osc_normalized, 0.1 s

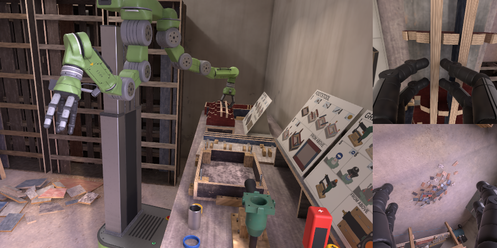R 106 -721 338, 2 -42 -91, 51 -78 38, 126, tips 18 -74 147, 18 74 147, -18 74 147, -18 -74 147. L 389 660 166, -10 -2 -99, -98 -18 10, 16, tips 19 15 146, 18 -17 146, -18 -17 146, -18 14 145. Base. Camera 663 -1316 571, -27 92 -27, 95 30 4

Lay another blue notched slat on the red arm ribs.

[0.000, 0.000, 0.000, 0.000, 0.000, 0.000, -1.00, 0.000, 0.000, 0.000, 0.000, 0.000, 0.000, 0.000, 0.000, 0.000, 0.000, 0.000, 0.000, 0.005, 0.005, 0.062, 0.000, 0.000, 0.000, 0.72, 0.000, 0.000, 0.000, 0.000, 0.000, 0.000, 0.000, 0.000, 0.000, 0.000, 0.006, -0.003, 0.000, 0.000, 0.000]
